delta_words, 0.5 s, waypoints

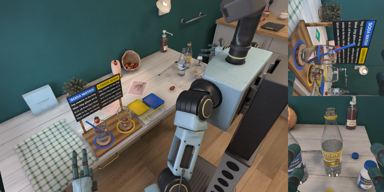R 452 617 1228, -70 27 67, 69 0 72, 90, tips 18 -53 132, 19 52 131, -19 53 132, -19 -54 132. L -273 657 353, -28 7 96, 3 -100 8, 112, tips 19 66 131, 19 -66 131, -19 -66 131, -19 66 131. Base. Camera 823, -3 65 76, 100 4 0

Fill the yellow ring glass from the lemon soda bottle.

R left 66 down 68 away 52 tipnear 4 ccw 3 tipright 5 close 7t500502500i500499499m500498499r500502499 L left 1 down 1 tipaway 0 B500500500
